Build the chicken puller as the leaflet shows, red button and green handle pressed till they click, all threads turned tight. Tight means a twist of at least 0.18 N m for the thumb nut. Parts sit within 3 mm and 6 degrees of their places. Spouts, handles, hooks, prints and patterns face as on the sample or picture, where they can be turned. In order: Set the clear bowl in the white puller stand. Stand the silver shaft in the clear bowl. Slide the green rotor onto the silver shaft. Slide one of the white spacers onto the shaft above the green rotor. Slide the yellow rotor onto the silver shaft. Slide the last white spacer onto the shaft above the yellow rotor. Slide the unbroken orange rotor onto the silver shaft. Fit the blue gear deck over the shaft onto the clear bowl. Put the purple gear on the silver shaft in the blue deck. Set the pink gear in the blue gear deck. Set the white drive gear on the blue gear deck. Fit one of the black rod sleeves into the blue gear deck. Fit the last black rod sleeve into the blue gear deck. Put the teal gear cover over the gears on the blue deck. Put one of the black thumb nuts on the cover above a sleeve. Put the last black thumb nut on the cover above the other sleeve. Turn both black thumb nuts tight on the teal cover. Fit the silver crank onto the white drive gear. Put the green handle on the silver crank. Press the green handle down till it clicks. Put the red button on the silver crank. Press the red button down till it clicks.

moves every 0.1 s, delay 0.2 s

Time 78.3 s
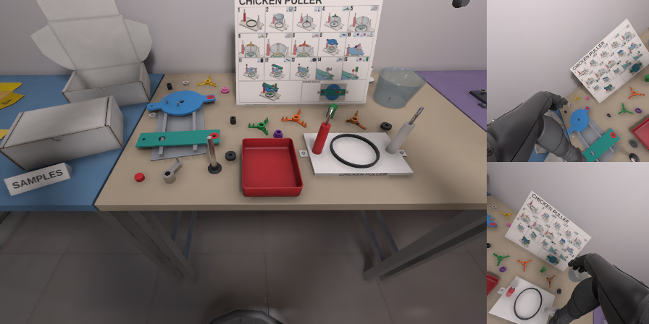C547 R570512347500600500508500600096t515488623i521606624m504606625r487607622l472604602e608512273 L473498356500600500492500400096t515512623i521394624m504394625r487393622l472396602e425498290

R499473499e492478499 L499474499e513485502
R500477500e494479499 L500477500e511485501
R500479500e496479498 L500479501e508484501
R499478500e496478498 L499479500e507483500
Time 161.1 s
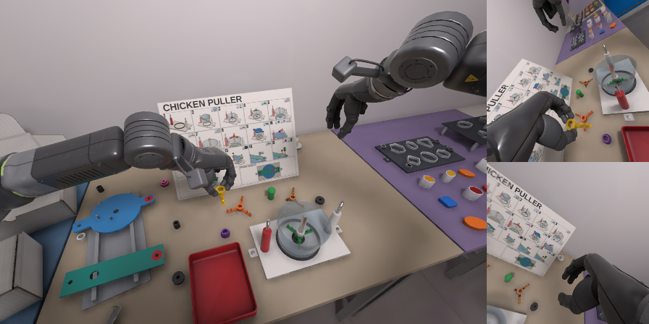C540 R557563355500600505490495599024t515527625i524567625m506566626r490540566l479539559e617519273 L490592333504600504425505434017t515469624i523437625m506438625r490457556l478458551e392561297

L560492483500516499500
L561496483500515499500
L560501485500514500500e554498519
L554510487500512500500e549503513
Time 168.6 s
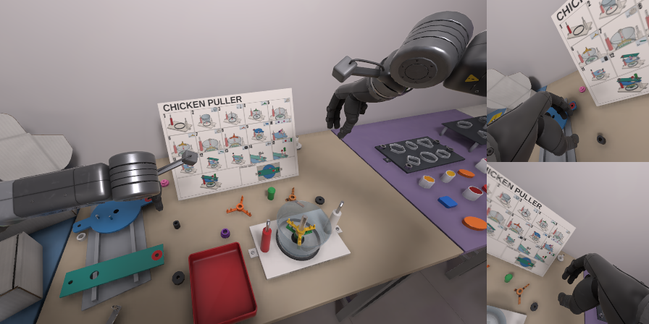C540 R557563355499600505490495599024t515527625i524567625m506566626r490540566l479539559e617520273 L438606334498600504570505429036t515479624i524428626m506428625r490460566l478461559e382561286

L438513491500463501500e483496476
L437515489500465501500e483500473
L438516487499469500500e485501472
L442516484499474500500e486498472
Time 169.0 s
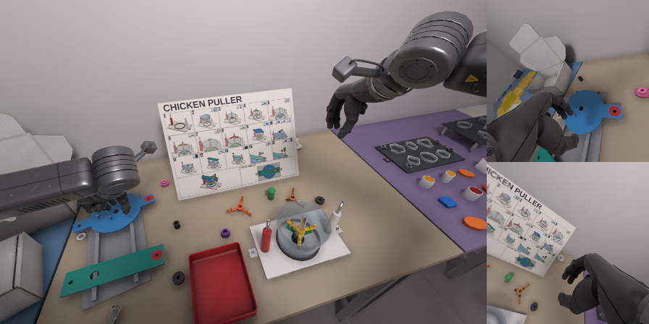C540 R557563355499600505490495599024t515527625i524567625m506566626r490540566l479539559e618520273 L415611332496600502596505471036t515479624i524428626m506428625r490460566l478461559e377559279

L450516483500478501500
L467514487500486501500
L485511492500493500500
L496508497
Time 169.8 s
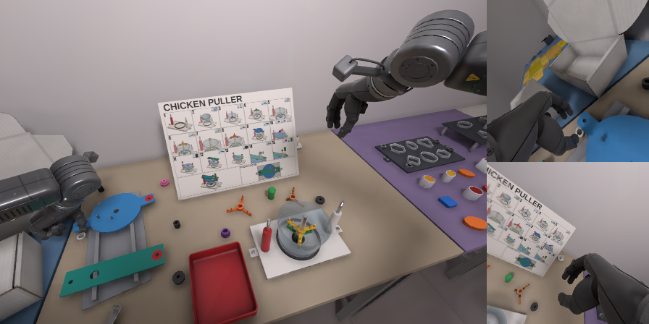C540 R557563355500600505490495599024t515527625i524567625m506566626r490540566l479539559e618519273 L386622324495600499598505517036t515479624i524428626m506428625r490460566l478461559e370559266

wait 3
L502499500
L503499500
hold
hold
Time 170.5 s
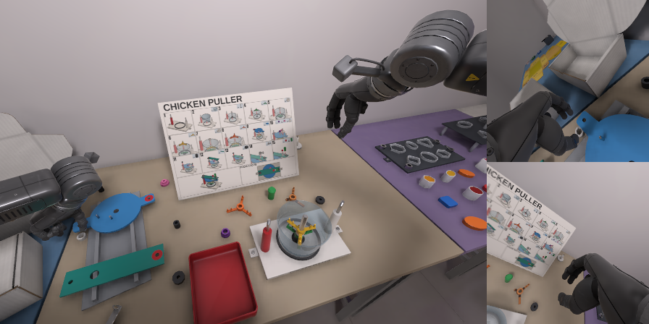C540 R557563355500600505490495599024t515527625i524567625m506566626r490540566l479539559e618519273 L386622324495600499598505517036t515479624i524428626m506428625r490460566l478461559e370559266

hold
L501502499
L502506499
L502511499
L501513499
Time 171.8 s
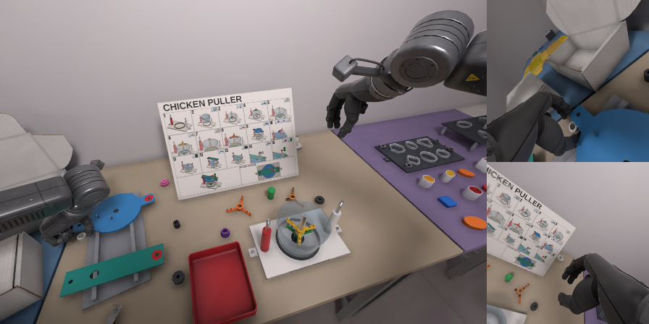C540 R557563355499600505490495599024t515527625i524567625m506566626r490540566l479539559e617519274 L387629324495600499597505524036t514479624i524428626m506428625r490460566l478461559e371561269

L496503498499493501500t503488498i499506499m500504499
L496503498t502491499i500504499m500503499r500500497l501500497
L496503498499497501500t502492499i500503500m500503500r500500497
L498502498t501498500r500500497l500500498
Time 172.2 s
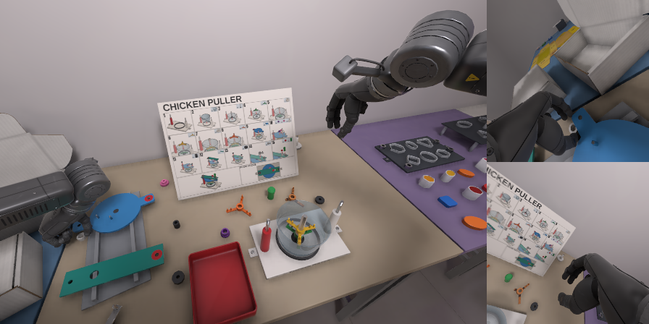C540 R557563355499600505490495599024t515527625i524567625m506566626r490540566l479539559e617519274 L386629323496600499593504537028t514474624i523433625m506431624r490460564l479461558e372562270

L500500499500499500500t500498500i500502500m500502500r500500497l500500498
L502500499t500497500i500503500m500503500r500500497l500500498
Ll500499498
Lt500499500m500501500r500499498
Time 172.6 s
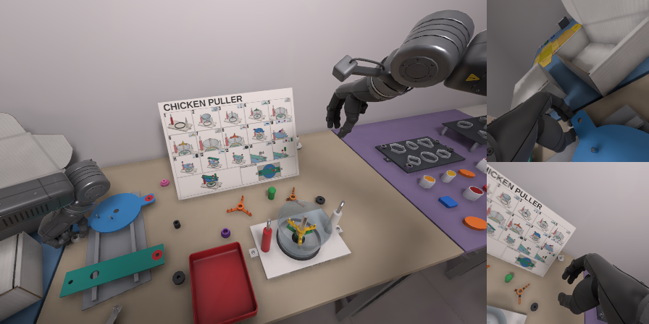C540 R557563355500600505490495599024t515527625i524567625m506566626r490540566l479539559e618519273 L385631322495600498592505540019t515468623i523436625m506434624r490460561l479460555e372562270

Lt500498500i500504499m500501500
Lt501497499m500502500r499499499l500499499
Lt501495499i499505499r499499499
L501499497t501494498m500502499l500499499
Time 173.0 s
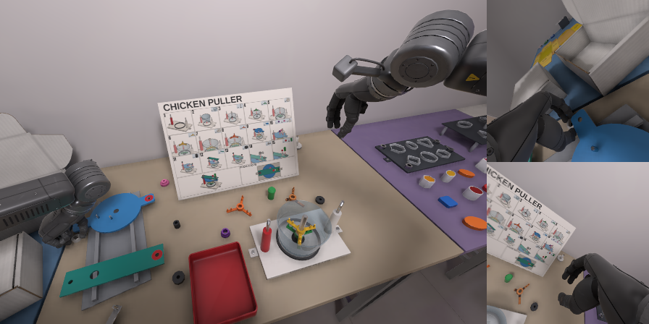C540 R557563355500600505490495599024t515527625i524567625m506566626r490540566l479539559e618519273 L385631322495600498592505540017t515468623i524436625m506436624r490459558l479459553e372563270

L502498494t501493498i499505499m500502499r500499499
L502498494t501492498i499506498m500503499r500499499l500500499
Li499507498
Lt501496499i500505499m500501500r500499499
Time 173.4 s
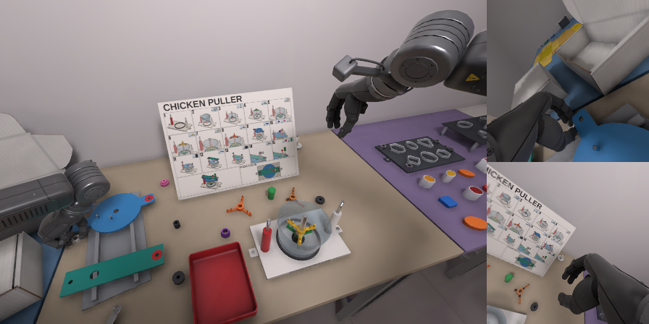C540 R557563355500600505490495599024t515527625i524567625m506566626r490540566l479539559e618519273 L386630321496600498592505540015t515467623i523437625m506438624r490458557l478458552e372562269

hold
L501497500
L501489500t501495499i499505499
L502479500
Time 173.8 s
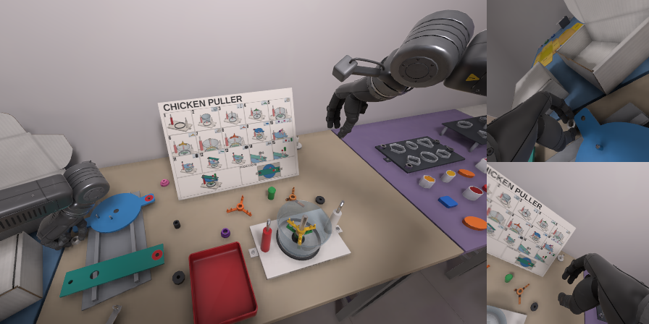C540 R557563355500600505490495599024t515527625i524567625m506566626r490540566l479539559e618519273 L386630321496600498592505540015t515467623i524437625m506438624r490457556l478459551e372562269

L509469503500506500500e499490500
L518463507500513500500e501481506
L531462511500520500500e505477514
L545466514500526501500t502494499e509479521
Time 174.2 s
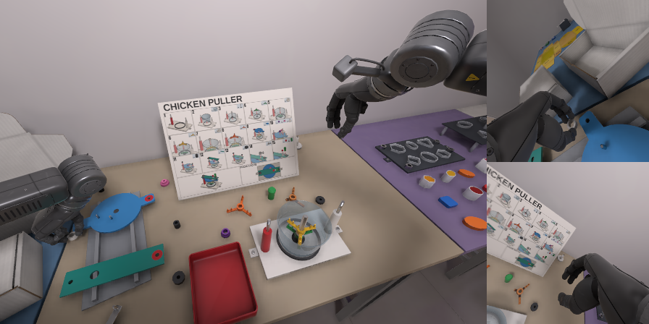C540 R557563355500600505490495599024t515527625i524567625m506566626r490540566l479539559e618519273 L387623321496600498593505537015t515468623i524438626m506438624r490457556l478459551e371560268

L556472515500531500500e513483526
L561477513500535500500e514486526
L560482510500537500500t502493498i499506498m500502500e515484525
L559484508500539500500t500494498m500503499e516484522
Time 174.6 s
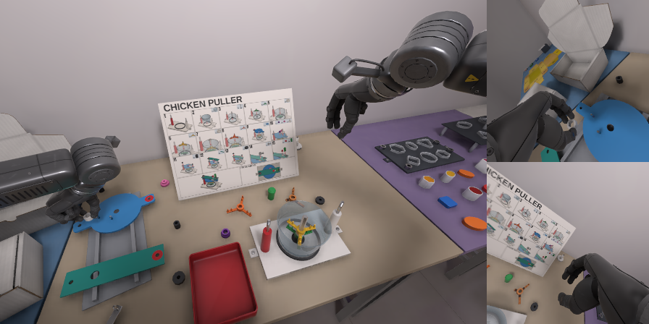C540 R557563355500600505490495599024t515527625i524567625m506566626r490540566l479539559e618519274 L404609327495600500600505501015t516468624i524437626m506438624r490457556l478459551e375552277

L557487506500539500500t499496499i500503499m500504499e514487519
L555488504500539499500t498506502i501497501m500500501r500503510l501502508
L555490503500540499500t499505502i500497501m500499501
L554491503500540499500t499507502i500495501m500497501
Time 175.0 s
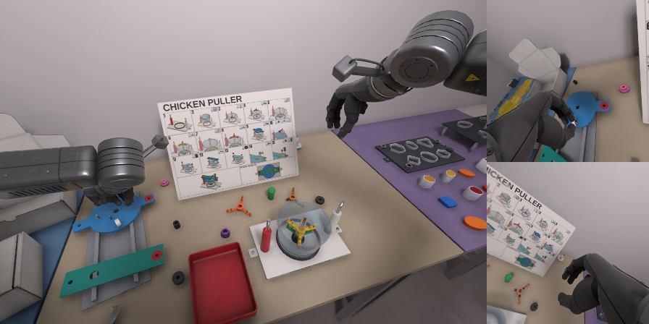C540 R557563355500600505490495599024t515527625i524567625m506566626r490540566l479539559e617519273 L429602331495600503585506448003t516460622i523444624m506441624r490457556l478459551e381545286

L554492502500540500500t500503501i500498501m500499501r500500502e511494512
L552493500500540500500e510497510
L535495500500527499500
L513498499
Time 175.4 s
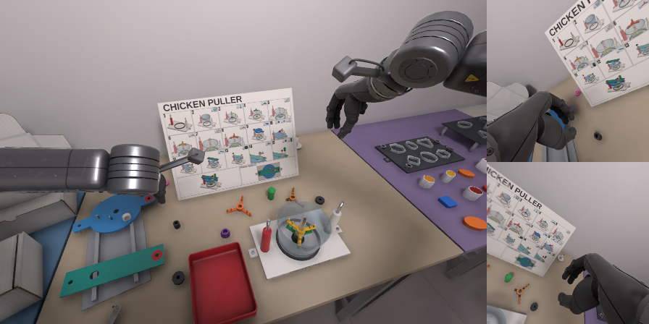C540 R557563355500600505490495599024t515527625i524567625m506566626r490540566l479539559e617519273 L452599333497600504542505410012t515466624i523439625m506439625r490460566l479461559e387543292

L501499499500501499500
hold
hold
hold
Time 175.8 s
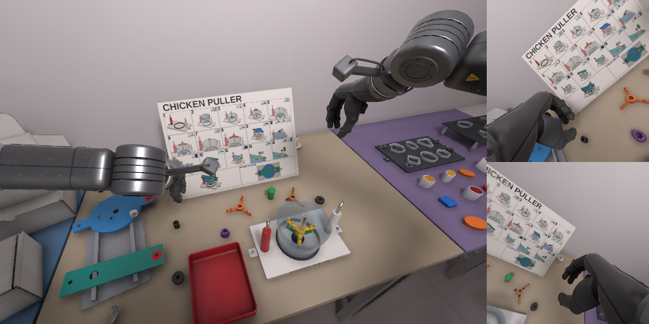C540 R557563355499600505490495599024t515527625i524567625m506566626r490540566l479539559e617519273 L461598333498600505519505402013t515467624i524439625m506439626r490460566l479461559e389542294

L500499499500500500500
Lt500503500i500497500m500497500
Lt500509500i500491500m500491500
Lt500509500i500491500m500491500
hold
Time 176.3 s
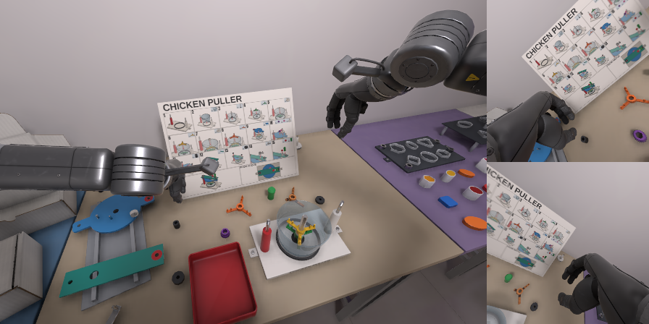C540 R557563355499600505490495599024t515527625i524567625m506566626r490540566l479539559e617519273 L461598333498600505519505402014t515468624i524439625m506439626r490460566l479461559e388543294

hold
hold
hold
hold
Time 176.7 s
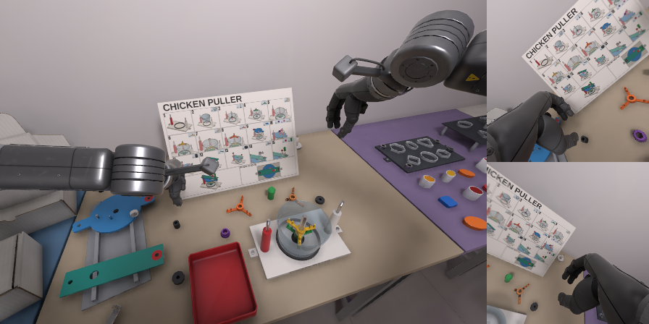C540 R557563355499600505490495599024t515527625i524567625m506566626r490540566l479539559e617519273 L461598333498600505520505402032t515476624i524430625m506430626r490460566l479461559e388543294

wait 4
L499490498
L497482498
L487483501500497500500
L474492503500494500500
L458507506500489500500
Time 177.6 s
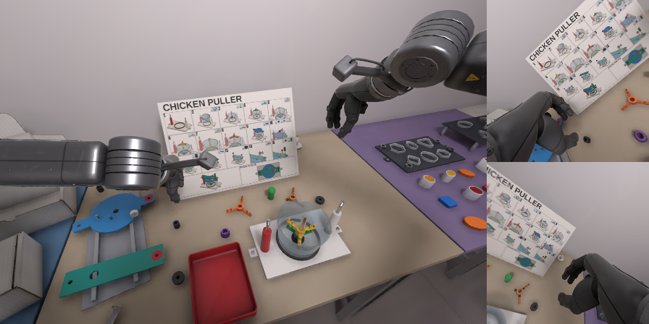C540 R557563355499600505490495599024t515527625i524567625m506566626r490540566l479539559e617519273 L460593333499600505520505402032t515476624i524430625m506430626r490460566l479461559e388541293

L447520507501485500500
L443529508501482500500e477515469
L445532507500481500500e483513472
L450534507500482500500e487512478
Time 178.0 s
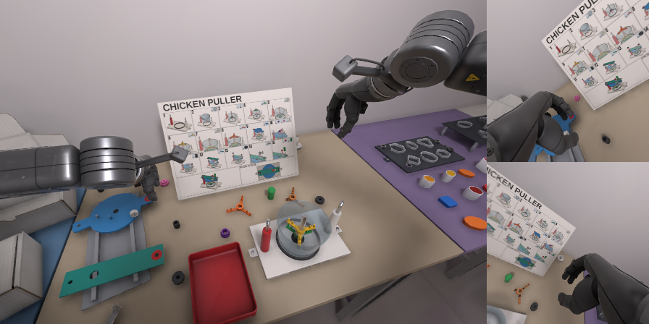C540 R557563355499600505490495599024t515527625i524567625m506566626r490540566l479539559e618519273 L439600336498600505540505409032t515476624i524430625m506430626r490460566l479461559e377546280

L458534506501486500500
L473527504501491500500
L488519501
L498509500
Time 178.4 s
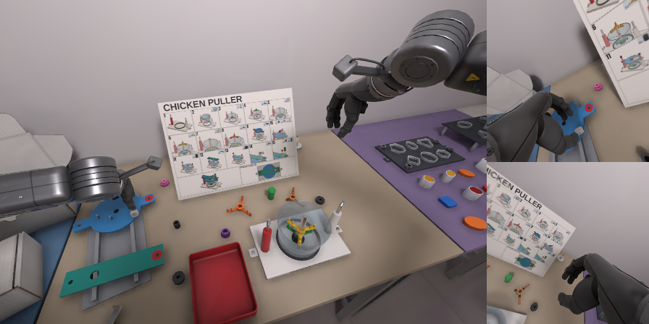C540 R557563355500600505490495599024t515527625i524567625m506566626r490540566l479539559e618519273 L422613339498600504557505418032t515476624i524430625m506430626r490460566l479461559e373550273

L500504499
L501501499
hold
hold
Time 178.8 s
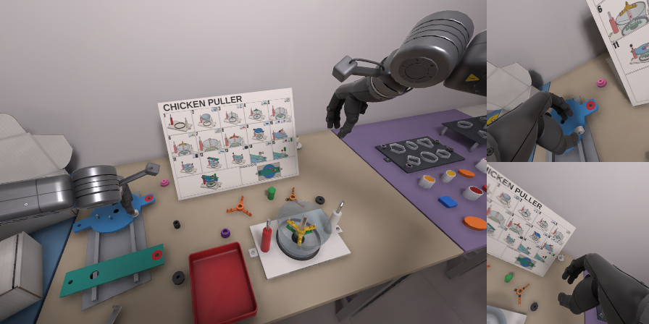C540 R557563355500600505490495599024t515527625i524567625m506566626r490540566l479539559e618519273 L420617339497600504559505419032t515476624i524430625m506430626r490460566l479461559e373552272

hold
L501504500
L501508500
L500509500
L500507500
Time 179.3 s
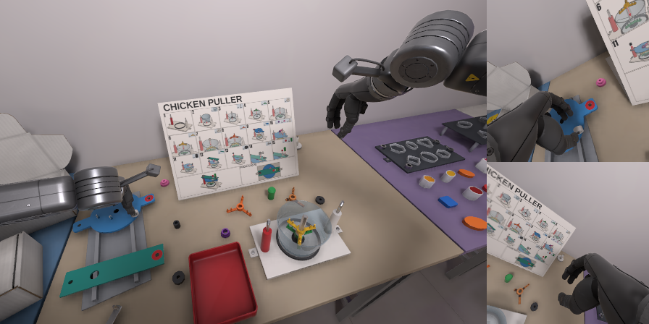C540 R557563355500600505490495599024t515527625i524567625m506566626r490540566l479539559e618519273 L420618339497600504559505419032t515476624i524430625m506430626r490460566l479461559e373552273

L499504501
L498502502
L497499503
L497497504
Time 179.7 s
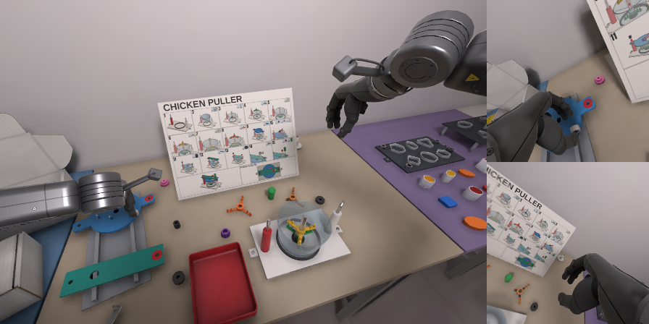C540 R557563355500600505490495599024t515527625i524567625m506566626r490540566l479539559e618519273 L420621340497600504558505419032t515476624i524430625m506430626r490460566l479461559e373553273

L497496504
L497496504
L497497504
L498498504
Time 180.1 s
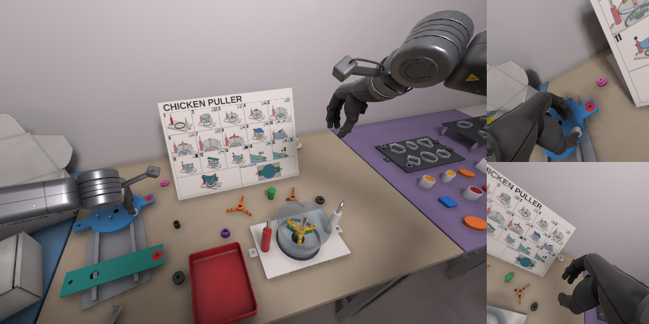C540 R557563355500600505490495599024t515527625i524567625m506566626r490540566l479539559e618519273 L418621342497600504559505419032t515476624i524430625m506430626r490460566l479461559e373553273

L499498502
L499498501
L500497498
L503496496
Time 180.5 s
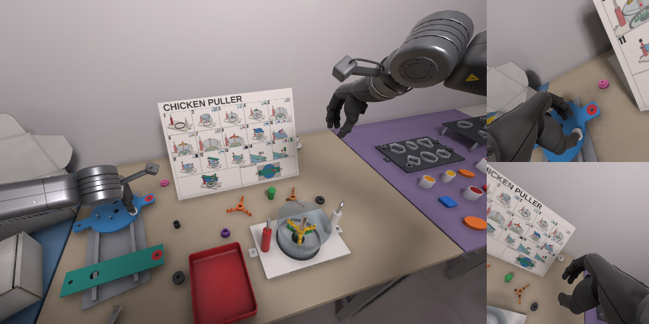C540 R557563355500600505490495599024t515527625i524567625m506566626r490540566l479539559e618519273 L417620343497600504559505419032t515476624i524430625m506430626r490460566l479461559e373553273

L505497494
L505498493
L503499495
hold
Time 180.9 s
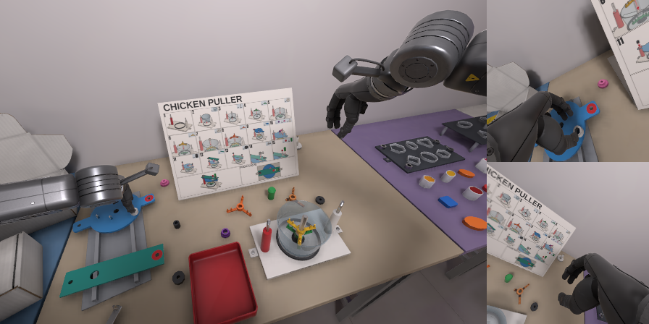C540 R557563355500600505490495599024t515527625i524567625m506566626r490540566l479539559e618519273 L418620342497600504559505419032t515476624i524430625m506430626r490460566l479461559e373553273

L501499499
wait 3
L502505498500490501500
L504510496500482501500
L503511497500486500500
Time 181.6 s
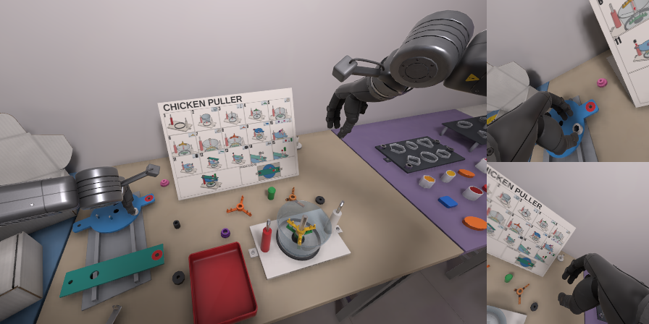C540 R557563355500600505490495599024t515527625i524567625m506566626r490540566l479539559e618519273 L419620341497600504559505419032t515476624i524430625m506430626r490460566l479461559e373553273

L501508499e504500507
L500505499
L500502499t500497500i500503500m500503500
L500501499t500495500i500505500m500506500
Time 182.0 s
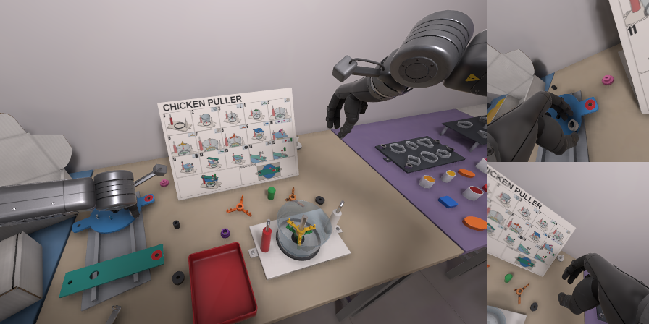C540 R557563355500600505490495599024t515527625i524567625m506566626r490540566l479539559e617519273 L419624340496600504572505431032t515476624i524430625m506430626r490460566l479461559e376554279

Lt500495500i500505500
Lt500496500i500505500m500506500
Lt500496500i500505500m500505500
Lt500496500i500504500
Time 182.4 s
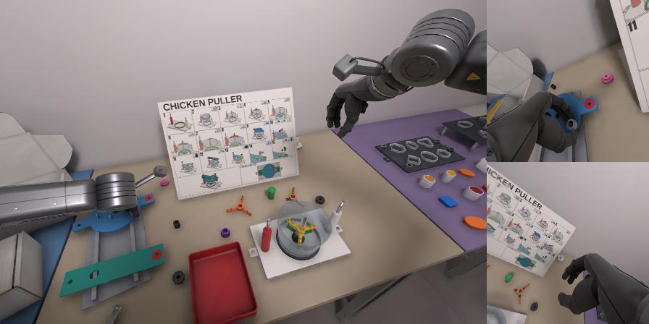C540 R557562355500600505490495599024t515527625i524567625m506566626r490540566l479539559e618519273 L419625340496600504572505431023t515472624i524434625m506435626r490460566l479461559e376554279

Lt500501500i500501500
L501499499t500496499i500502499m500502499
Lt501492497i499504498m500504497r500500497l500500498
Lt501489496i499505498m500505497
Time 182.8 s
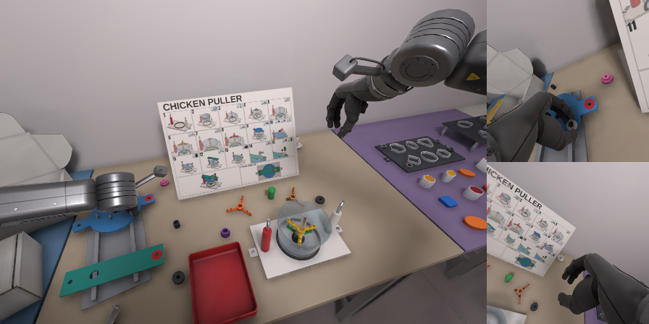C540 R557562355500600505490495599024t515527625i524567625m506566626r490540566l479539559e618519273 L419625340496600504572505430017t515470625i524438626m506439626r490460566l479461559e376554279

Lt501490497m500504498r500500497l501500497
Li499505499m500504499r500500497
Ll501499498
Lr500500497l500500498
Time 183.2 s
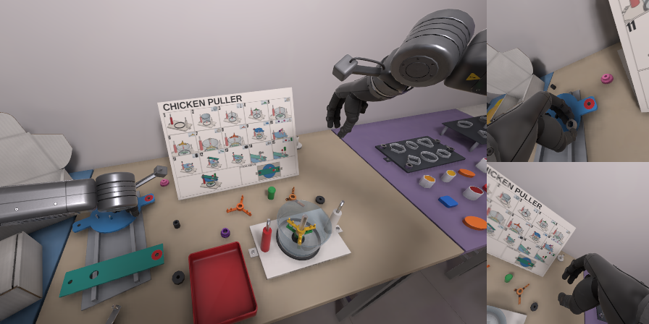C540 R557562355500600505490495599024t515527625i524567625m506566626r490540566l479539559e618519273 L420625340496600504572505430015t516469623i524438625m506440624r490460563l479461557e376554279

Ll500500498
L500497499r500499497l500500498
L502491499
L507484498500502500500r500499498l500499498
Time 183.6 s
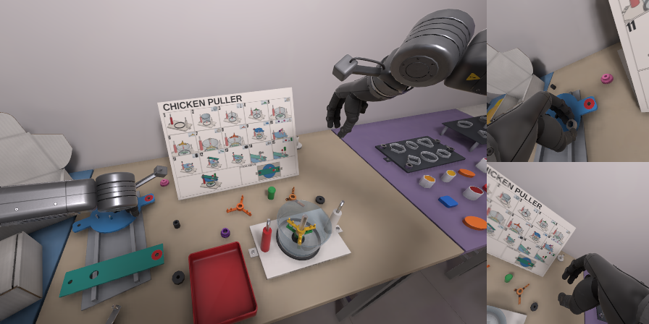C540 R557562355500600505490495599024t515527625i524567625m506566626r490540566l479539559e618519273 L420625340496600504572505430015t516469623i523438625m506440625r490460560l479460554e376554279

L523480496500509500500
L540479493500515500500
L554480490500522500500t500491498r500499499l500499499e513493519
L561481490500528500500e516489522
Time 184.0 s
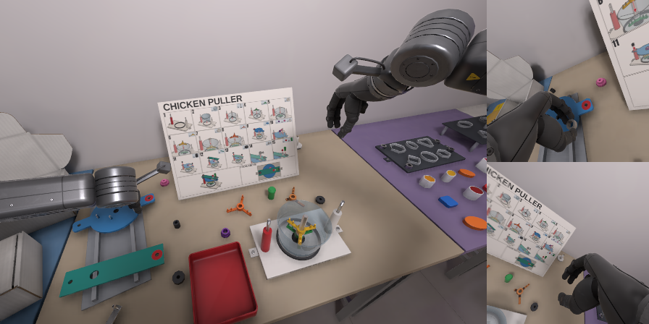C540 R557562355500600505490495599024t515527625i524567625m506566626r490540566l479539559e618519273 L426619339497600504566505425015t516469623i523438625m506440625r490459557l478459552e377553280

L563483489500533500500
L563484489500535500500r499499499
L562484489500537500500
L562485489500539500500e517491518
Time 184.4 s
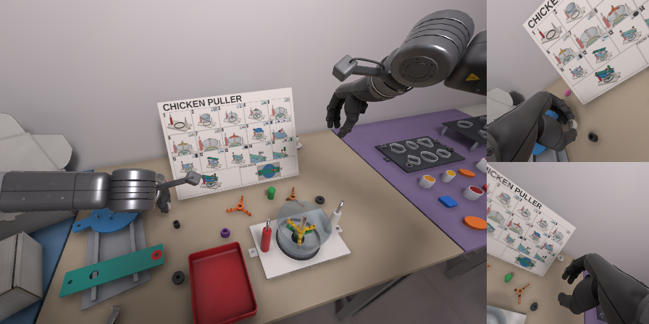C540 R557563355500600505490495599024t515527625i524567625m506566626r490540566l479539559e617519273 L451611335498600505529505404015t515469624i523438625m506440625r490458556l478458551e383550288

L561486490500540500500e520488518
L561486490499540499500e521488518
L562487490499541499500e524491520
L561487489500540499500e528490519
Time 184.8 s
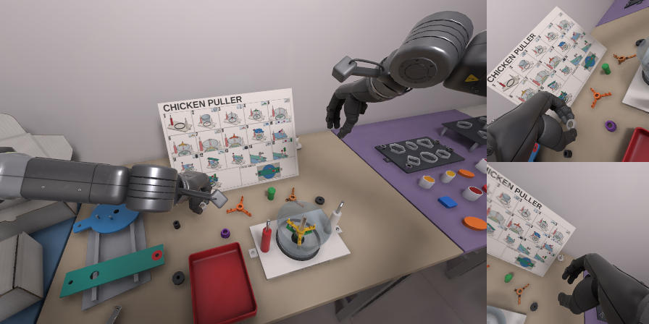C540 R557563355500600505490495599024t515527625i524567625m506566626r490540566l479539559e617519273 L477606331500600505473505404015t515469624i523438625m506440625r490458556l478458551e391546297

L562487490500539499500e534489521
L563488490500537499500e540489522
L564489490500535499500
L564489490500533499500
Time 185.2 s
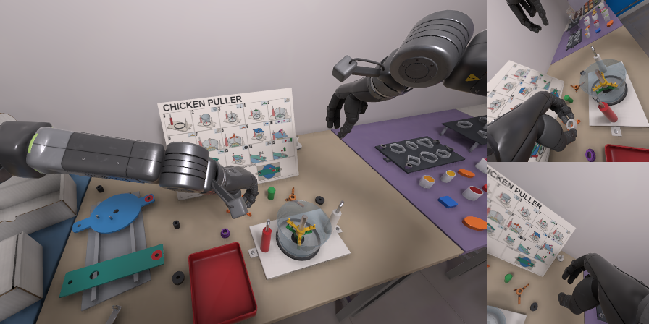C540 R557563355500600505490495599024t515527625i524567625m506566626r490540566l479539559e617519273 L503601327503600503425504434015t515469624i523438625m506440625r490458556l478458551e403541306

L562491490499528499500
L556495491499522499500
L539500493500514499500e537505509
L520504496500507499500e520505504
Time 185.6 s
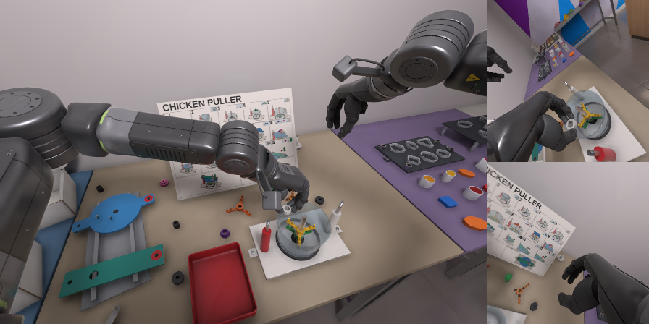C540 R557563355499600505490495599024t515527625i524567625m506566626r490540566l479539559e617519273 L530597323504600501404504473015t515469624i523438625m506440625r490458556l478458551e424539314

L506504499e507504502
L500504499
hold
hold
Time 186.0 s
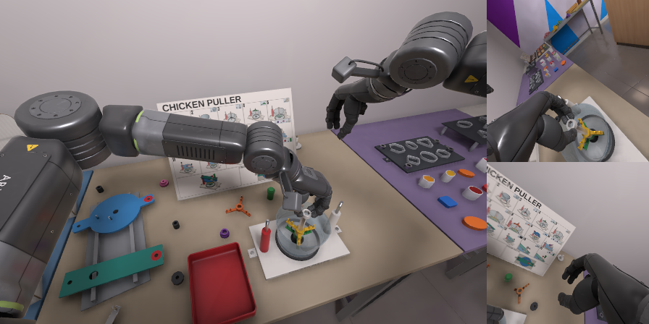C540 R557563355499600505490495599024t515527625i524567625m506566626r490540566l479539559e617520273 L538599322504600501402504483015t515469624i523438625m506440625r490458556l478458551e434541317

hold
hold
hold
hold
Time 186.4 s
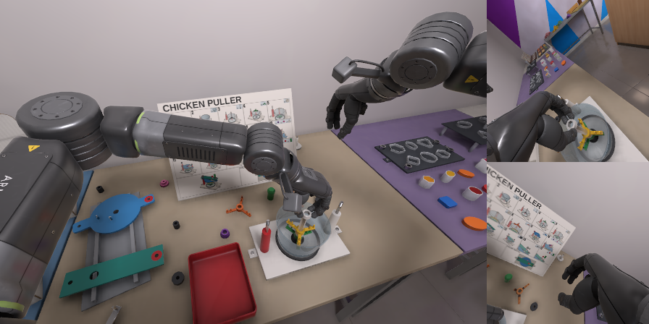C540 R557563355499600505490495599024t515527625i524567625m506566626r490540566l479539559e617520273 L538600322505600501402505483015t515469624i523438625m506440625r490458556l478458551e434541317

L497499500
hold
L498499499
hold
hold
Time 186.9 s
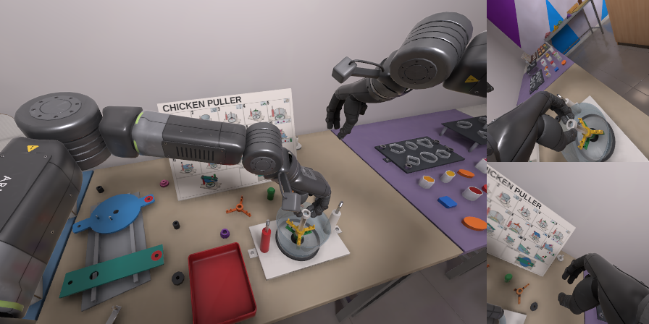C540 R557563355499600505490495599024t515527625i524567625m506566626r490540566l479539559e617520273 L538600322505600501402505482015t515469624i523438625m506440625r490458556l478458551e434541317

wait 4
L498500500500499500500
L498502500500498500500
L499503499
L499503499
L499503499
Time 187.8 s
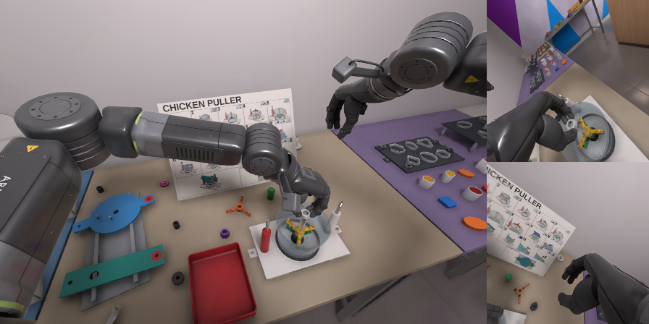C540 R557563355499600505490495599024t515527625i524567625m506566626r490540566l479539559e617520273 L538600322505600501402505481015t515469624i523438625m506440625r490458556l478458551e434541317

L499503499
L499503499
L499503499
hold
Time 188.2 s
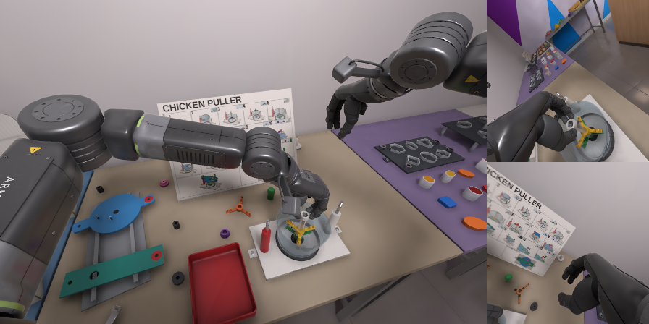C540 R557563355499600505490495599024t515527625i524567625m506566626r490540566l479539559e617520273 L538602322505600501402505481015t515469624i523438625m506440625r490458556l478458551e434542317

L499500499
hold
hold
L499509499
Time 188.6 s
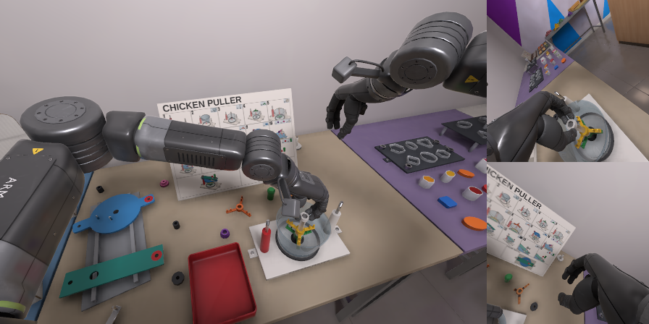C540 R557563355499600505490495599024t515527625i524567625m506566626r490540566l479539559e617520273 L538603322505600501402505481015t515469624i523438625m506440625r490458556l478458551e434543317

L499519499
L499523499500501500500
L499519500
L499514499e502507501
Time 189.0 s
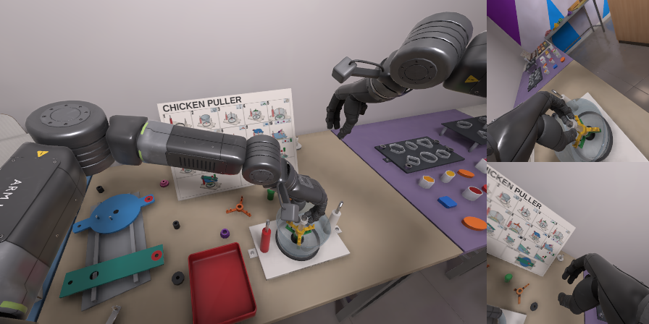C540 R557563355499600505490495599024t515527625i524567625m506566626r490540566l479539559e617520273 L538607322504600500402504481015t515469624i523438625m506440625r490458556l478458551e435546318

L499510499501501500500e502503501
L499506498e500502500
L499503499e501502500
hold
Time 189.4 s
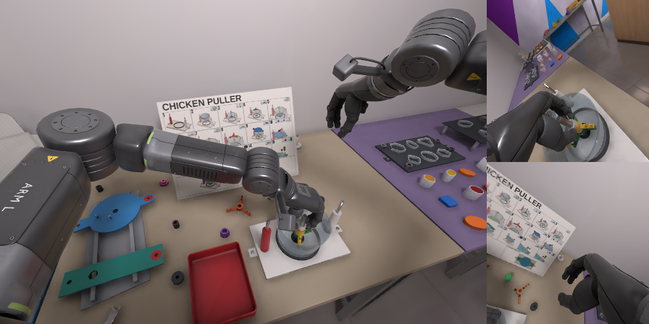C540 R557562354499600505490495599024t515527625i524567625m506566626r490540566l479539559e617519273 L538613322504600501402504482015t515469624i523438625m506440625r490458556l478458551e435548318

hold
hold
hold
Lt500493498i500504499m500503499r500499500
